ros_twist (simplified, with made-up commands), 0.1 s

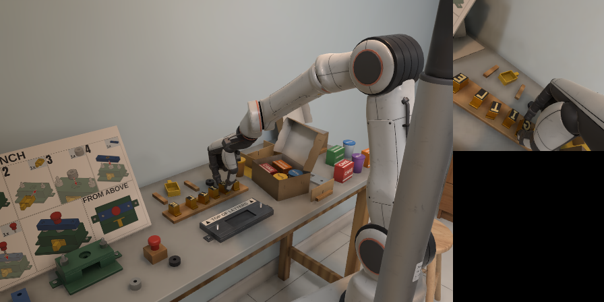R 635 80 50, 0 0 -100, 98 22 0, 8, tips 22 44 177, 22 86 178, 9 62 95, -14 58 83, -30 57 75. Base. Camera -329 593 649, 80 -44 -41, -48 -88 0

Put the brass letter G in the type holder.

twist: {linear: {x: -0.161, y: -0.002, z: 0.062}, angular: {x: 0.00, y: 0.00, z: 0.04}}
gripper: {position: 0.000}
thumb: {thumb_x: 0.000, thumb_y: 0.000, thumb_z: 0.000}
index: {index_x: 0.000, index_y: 0.000, index_z: 0.000}
middle: {middle_x: 0.000, middle_y: 0.001, middle_z: -0.011}
ring: {ring_x: 0.000, ring_y: 0.000, ring_z: 0.000}
little: {little_x: -0.003, little_y: 0.004, little_z: -0.009}
cmd_vel: {linear: {x: 0.000, y: 0.000}, angular: {z: 0.00}}
